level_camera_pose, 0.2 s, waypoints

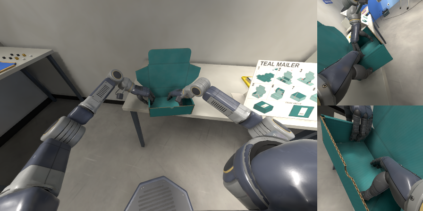R 103 500 462, -1 100 2, -61 -2 79, 96, tips 16 -8 122, 21 106 124, 4 107 125, -13 106 122, -28 105 102. L -72 484 452, 17 99 2, -98 17 -7, 3, tips 16 -53 121, 20 -71 125, 4 -71 124, -12 -71 122, -27 -80 109. Base. Camera 1295, 0 74 67, 100 0 0
R526625366499600502439498579096t500500500i500500500m500500500r500500500l500500500 L482621363517599502402517493003t500500500i500500500m500500500r500500500l500500500 B500500500

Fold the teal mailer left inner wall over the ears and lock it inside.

R526626365499600501439499580096t499499500m501494501 L482624363514599501401514493000t500497498i500502500l500501500
